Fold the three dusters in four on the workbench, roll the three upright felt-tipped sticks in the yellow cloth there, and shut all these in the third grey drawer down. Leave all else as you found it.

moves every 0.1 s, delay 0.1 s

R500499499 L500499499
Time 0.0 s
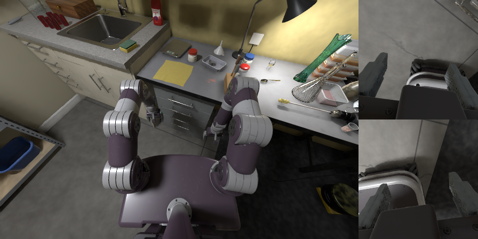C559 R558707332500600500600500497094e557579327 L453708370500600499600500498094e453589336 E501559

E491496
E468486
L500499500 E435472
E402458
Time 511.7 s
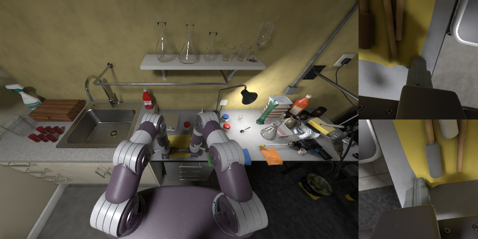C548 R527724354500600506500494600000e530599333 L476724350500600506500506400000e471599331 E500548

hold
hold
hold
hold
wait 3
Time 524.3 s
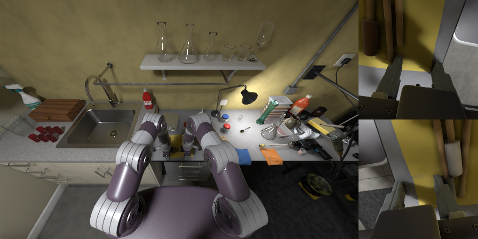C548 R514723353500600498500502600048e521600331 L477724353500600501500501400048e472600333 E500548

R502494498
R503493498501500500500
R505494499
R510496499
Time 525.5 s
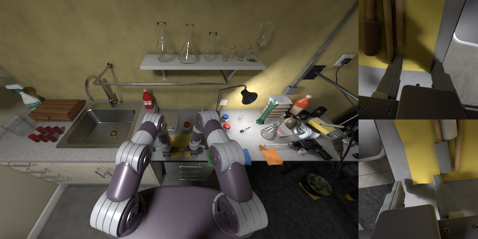C548 R526720354500600500500500600048e530596333 L477724353500600501500501400048e472600333 E500548

R501500506
R500500503
hold
hold
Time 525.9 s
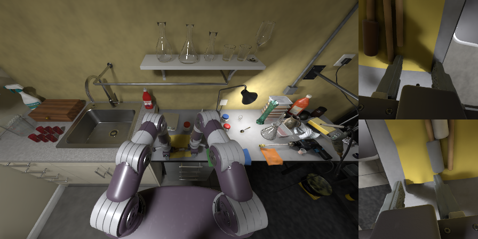C548 R527721356500600500500500600048e531597333 L477724353500600501500501400048e472600333 E500548

R500501499
R500503499
R500503499
R500503499
R500504499
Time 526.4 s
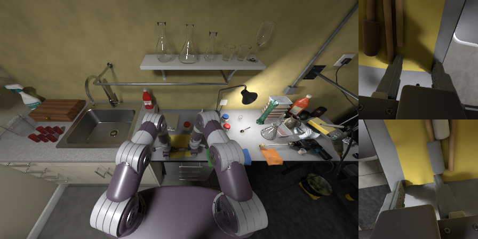C548 R527722356500600501500499600048e531598333 L477724353500600501500501400048e472600333 E500548

R500504499 L500501499
R500503499
R500503499
hold
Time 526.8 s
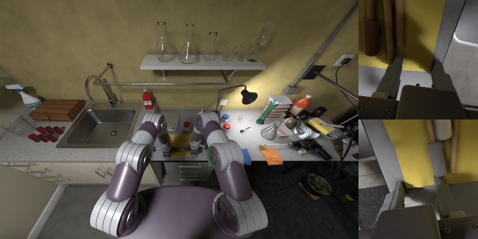C548 R527724356500600501500499600048e531600334 L477724353500600501500501400048e472600333 E500548

hold
R500501499500500500495 L500501499499500500495
hold
hold
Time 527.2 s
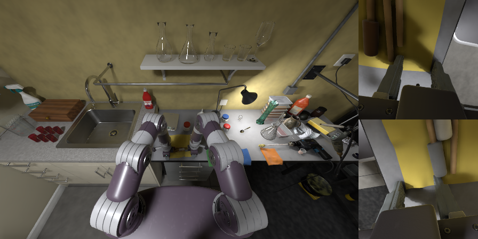C548 R527724357500600501500499600043e531600334 L477724353500600501500501400043e472600333 E500548

hold
R500501498499500500495 L500501499500500500495
hold
hold
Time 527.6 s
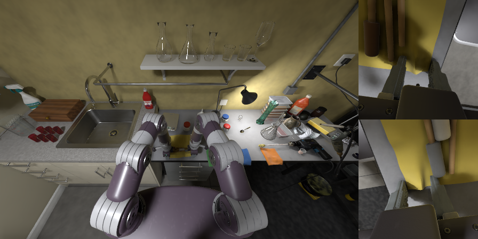C548 R527724357500600501500499600038e531600334 L477724353500600501500501400038e472600333 E500548

hold
R500501498499500500495 L500501498499500500495
hold
hold
